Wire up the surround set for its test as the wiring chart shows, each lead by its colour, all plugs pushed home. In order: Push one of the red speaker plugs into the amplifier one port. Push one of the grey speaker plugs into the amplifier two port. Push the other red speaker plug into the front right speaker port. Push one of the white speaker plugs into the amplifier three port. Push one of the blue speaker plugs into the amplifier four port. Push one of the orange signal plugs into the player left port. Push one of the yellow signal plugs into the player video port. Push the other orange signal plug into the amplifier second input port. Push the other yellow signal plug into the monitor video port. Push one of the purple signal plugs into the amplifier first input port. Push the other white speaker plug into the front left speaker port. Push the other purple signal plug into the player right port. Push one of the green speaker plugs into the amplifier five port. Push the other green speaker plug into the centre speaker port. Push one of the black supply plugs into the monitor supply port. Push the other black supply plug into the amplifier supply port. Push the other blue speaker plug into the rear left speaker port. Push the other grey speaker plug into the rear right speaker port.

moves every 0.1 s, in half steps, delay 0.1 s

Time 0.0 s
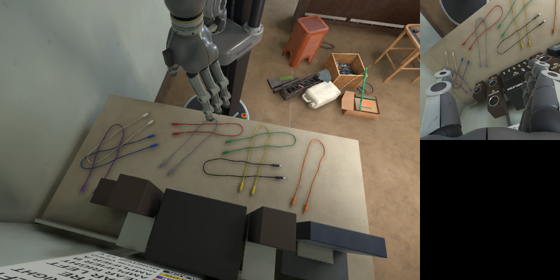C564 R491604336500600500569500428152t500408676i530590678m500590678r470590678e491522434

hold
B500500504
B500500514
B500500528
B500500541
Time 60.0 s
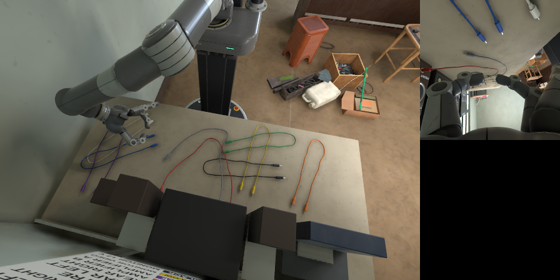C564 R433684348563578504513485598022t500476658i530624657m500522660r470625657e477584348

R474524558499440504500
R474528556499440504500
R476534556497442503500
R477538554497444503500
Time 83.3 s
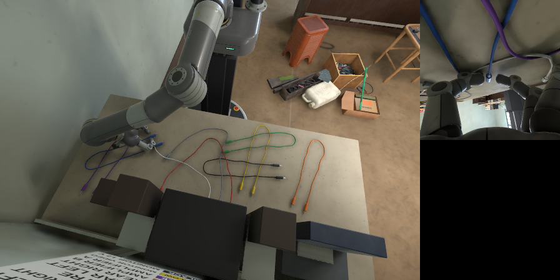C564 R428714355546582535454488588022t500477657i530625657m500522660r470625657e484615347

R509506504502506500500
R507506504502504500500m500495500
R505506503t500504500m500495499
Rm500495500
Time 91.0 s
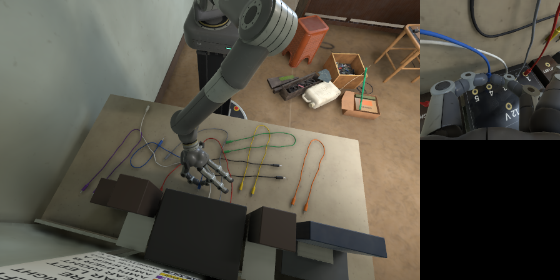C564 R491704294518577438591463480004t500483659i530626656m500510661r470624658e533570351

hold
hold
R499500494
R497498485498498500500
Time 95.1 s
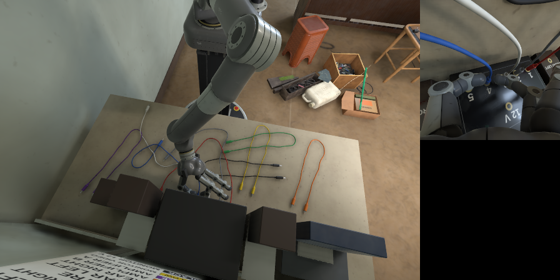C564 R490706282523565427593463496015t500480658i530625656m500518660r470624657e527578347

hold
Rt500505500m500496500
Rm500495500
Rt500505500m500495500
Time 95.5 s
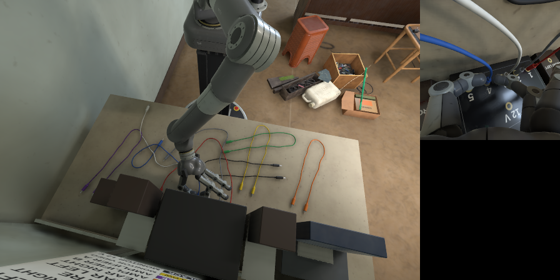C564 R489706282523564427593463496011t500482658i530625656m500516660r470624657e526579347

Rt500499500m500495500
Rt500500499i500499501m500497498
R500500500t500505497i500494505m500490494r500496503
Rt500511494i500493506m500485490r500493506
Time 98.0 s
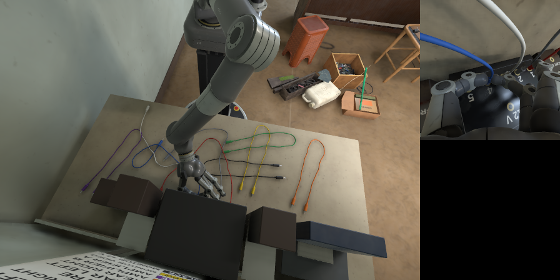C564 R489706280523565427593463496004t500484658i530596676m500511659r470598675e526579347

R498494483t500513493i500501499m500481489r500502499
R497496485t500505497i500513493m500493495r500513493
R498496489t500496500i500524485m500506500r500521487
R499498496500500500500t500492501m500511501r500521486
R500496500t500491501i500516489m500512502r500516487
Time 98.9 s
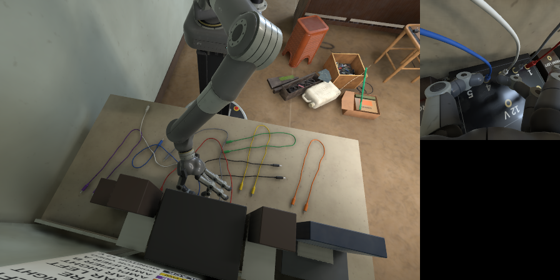C564 R489703282522565427593463496024t500475658i530625657m500523660r470624657e527577347

R518462547
R532456547501502502500
R551450535501504502500
R576452516503506505500
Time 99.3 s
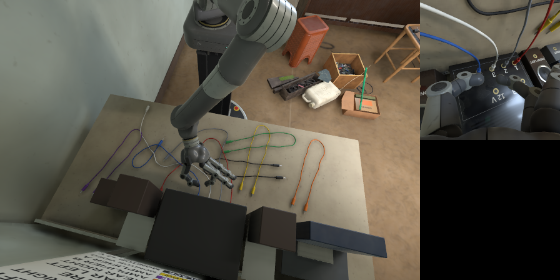C564 R495694291521565427593464495022t500476658i530625657m500521660r470624657e532567351

R596456496505510505500e595442566
R611462483507512506500e603450576
R620470479506512508500e596458580
R622478478506512508500e588470580
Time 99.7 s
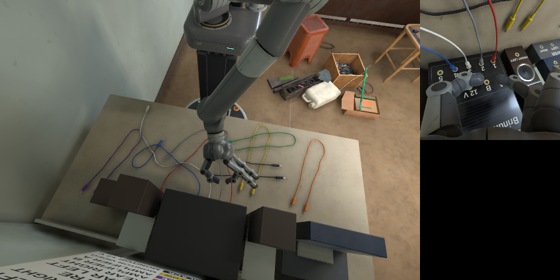C564 R517685290513569429594468487022t500476658i530625657m500521660r470624657e550555364

R622486478508512508500e579484576
R623492476508514508500
R625498476506514508500
R625504476507514506500
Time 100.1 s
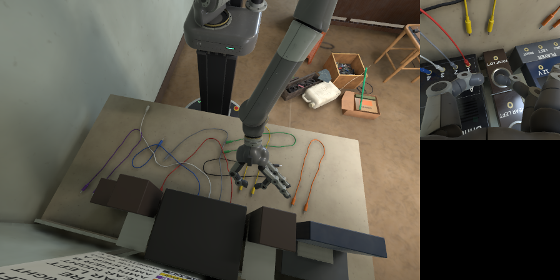C564 R543682285503573432594474476022t500476658i530625657m500521660r470624657e567550380

R625510476507512506500
R623516476509512506500
R621522477509512506500
R617528476507512506500
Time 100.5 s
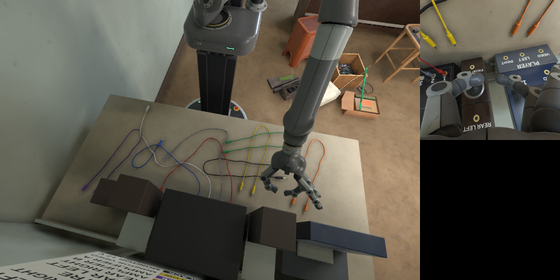C564 R570685280493577437592480465022t500476658i530625657m500521660r470624657e578556389

R614534480507512506500
R603538481507512504500
R588540484505510503500
R567538485504506501500
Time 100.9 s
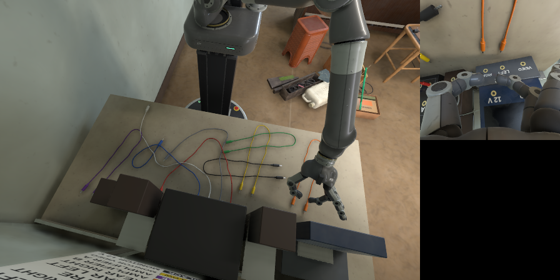C564 R594693276484580443589486456022t500476658i530625657m500521660r470624657e584572389

R550532489502504500500
R528520494
R513510497500500498500
R504502499500500498500
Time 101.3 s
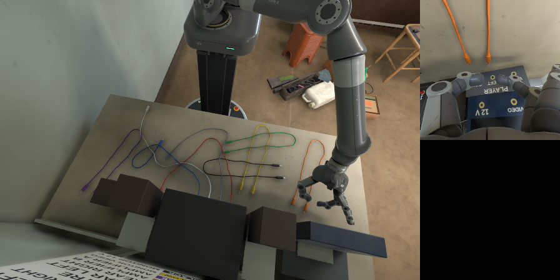C564 R603699274481581445587488453022t500476658i530625657m500521660r470624657e585585387

hold
hold
hold
R503510507
R507524514
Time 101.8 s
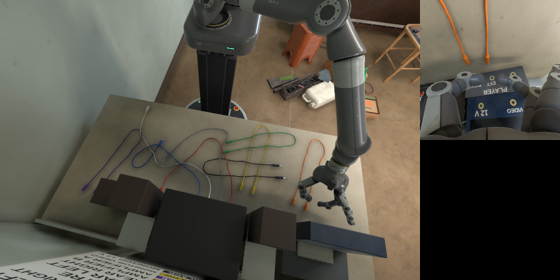C564 R604700274481581445587488453022t500476658i530625657m500521660r470624657e585586386

R511538521
R513544524500498500500
R508544516
R503536507
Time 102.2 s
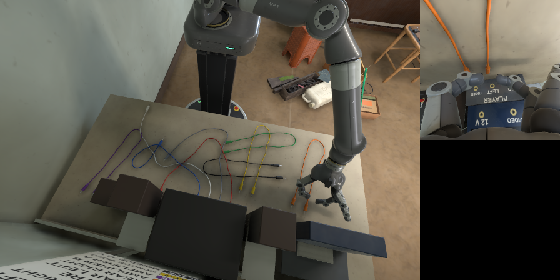C564 R606707278481581445587488453022t500476658i530625657m500521660r470624657e587591388

R497528497
R494518490
R489510485
R488504481
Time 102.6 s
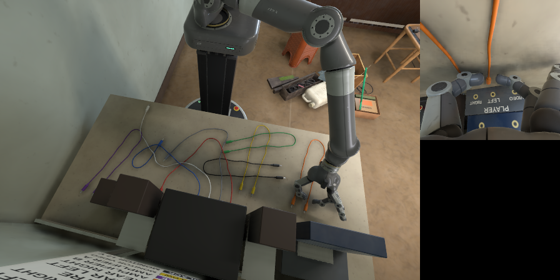C564 R606713278481581445588488453022t500476658i530625657m500521660r470624657e586597387

R485504476
R485504476
R488504481t500498502
R491504487
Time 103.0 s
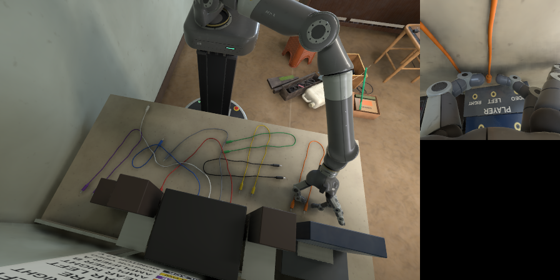C564 R604714274481581445588488453021t500477657i530625657m500521660r470624657e584598384

R496502493
hold
R497504497t500498502
hold
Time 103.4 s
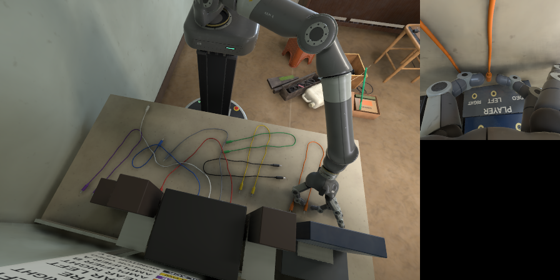C564 R603714272481581445588488453021t500477657i530625657m500521660r470624657e583598382

Rt500502502m500496500
R498504500t500504501m500495500
R498506500m500495500
R500506500t500504500m500495500
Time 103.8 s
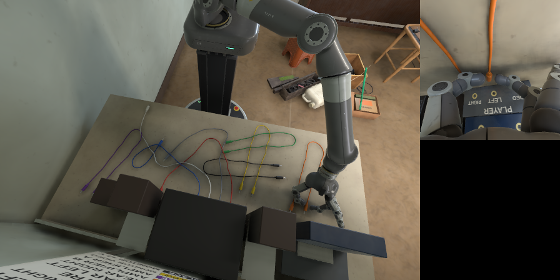C564 R602714272481581445587488453017t500479658i530625657m500519660r470624657e583598382

Rm500495500
Rt500503501m500495500
Rt500503501m500495500
Rt500503501m500495500
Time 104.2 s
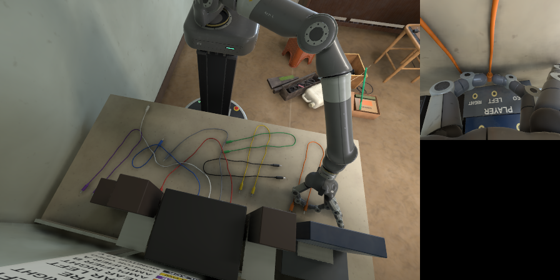C564 R602714272481581445588488453009t500482657i530625657m500514660r470624657e583598382

Rt500499500m500499499
Rt500502498i500498501m500495496r500497503
Ri500496503m500494496r500496504
Rt500504499i500496503m500493497r500495505
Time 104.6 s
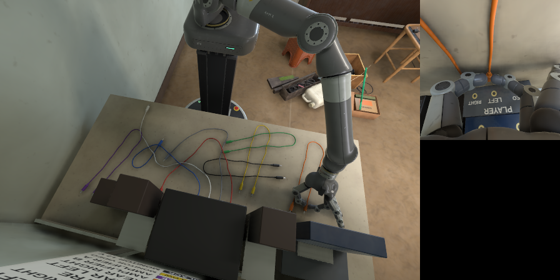C564 R602714272482581445588488453005t500483657i530624658m500511660r470624657e583598382

Rt500505499i500493505m500492497r500493506
Rt500505498i500494505m500491496r500495504
R500504500t500506498i500494505r500498502
R500500500t500506497i500495504m500490494r500498502
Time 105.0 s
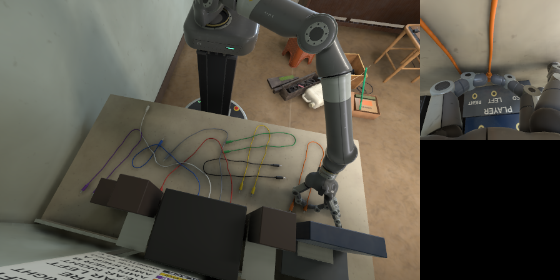C564 R603714272482581445588488453005t500483658i530618662m500511660r470617663e583598382

R500494500t500507497i500493505m500489494r500497502
R498484501i500493505m500488493r500499501
R498464501t500508496i500493505
R501448504i500495503m500487493r500502498
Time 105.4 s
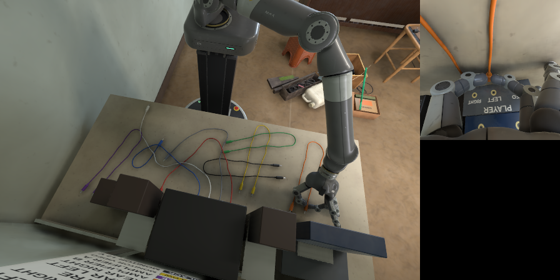C564 R602712272482581445588488453005t500483658i530613666m500511661r470613667e583596383

R504438519500496500500t500509495i500494503m500486492r500499500
R504436534499490498500i500493504m500485491r500497502
R502452544497482495500i500492505m500486492r500492505
R498478545497476493500t500510494i500493504m500484490r500492505
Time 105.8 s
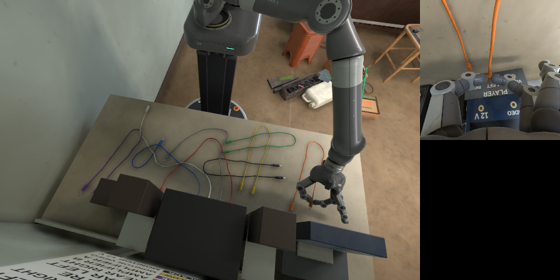C564 R603699276485581443589486457005t500483658i530605671m500511661r470613666e585582387

R491512520500474492500i500493503m500483490r500492505
R486534490500476492500t500511494i500496502m500482489r500493504
R482544465499484494500t500512493i500499500
R484540453501492496500i500501500m500481488
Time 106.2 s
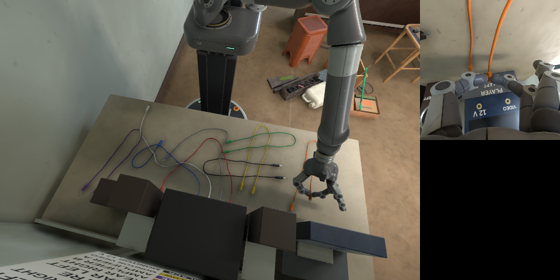C564 R602700280501581441595481475005t500483658i530597675m500511661r470604672e583573387

R488532454500496498500m500480487r500498501
R490522463t500513492r500498501
R493514478m500479486r500498501
R497504487i500499500m500480487r500497501
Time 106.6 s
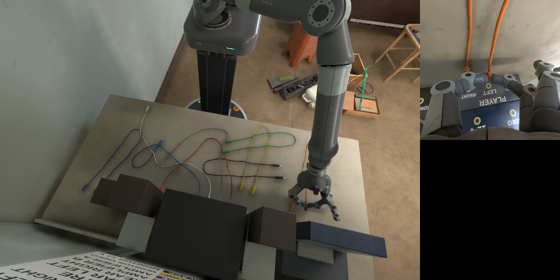C564 R600708271504581441595480478004t500483658i530598675m500511661r470601674e578580378

R499502496t500510495i500496501m500484491r500496502
Rt500507496i500496502m500488493r500496502
Rr500496502
hold
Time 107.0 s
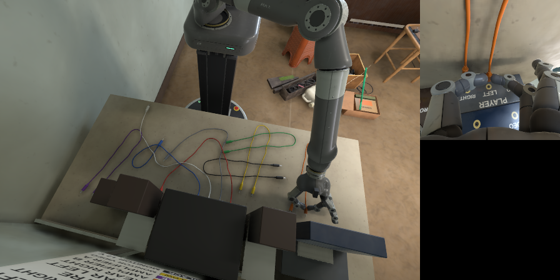C564 R599708269504581441595479479004t500483658i530595676m500511661r470597676e577582376

Ri500509496r500509495
Ri500513493r500513493
Ri500513493r500513493
Ri500513492r500513492
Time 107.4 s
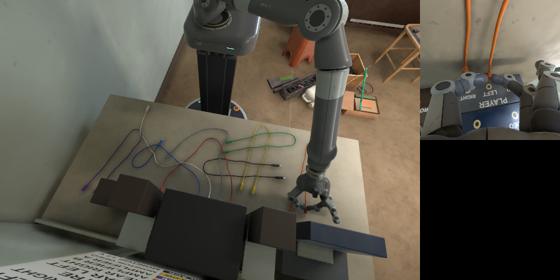C564 R599708269504581441595479479004t500483658i530604672m500511661r470604672e577582376

Ri500513491r500513491
Ri500512491r500512491
Ri500511491r500512490
Ri500510492r500509492
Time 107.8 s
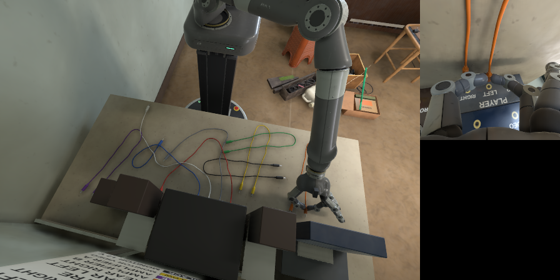C564 R599708269504581441595479479004t500483658i530618662m500511661r470618662e577582376

hold
hold
R497498493
R495498485502498500500
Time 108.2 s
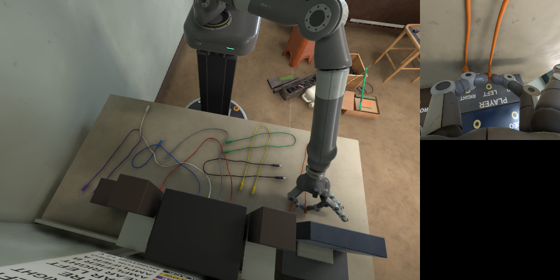C564 R599708269504581441595479479004t500483658i530626656m500511661r470626656e577582376

R493500470
R493498459504498499500
R492498463
R493496470500498498500
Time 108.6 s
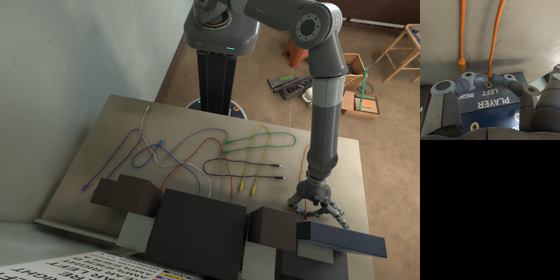C564 R598708262505582443596480479004t500483658i530626656m500511661r470626655e571583370

R495498485
R496500491
hold
hold
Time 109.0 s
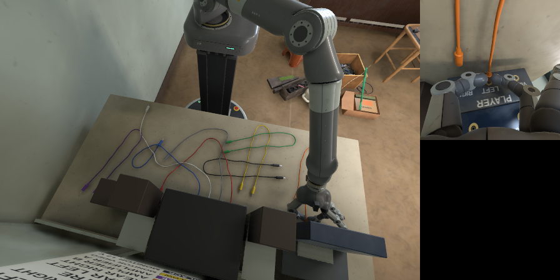C564 R597708259506582443596479480004t500483658i530626656m500511661r470626655e567584367

hold
R499498498
R499498494
R498500491
R496500491500498500500
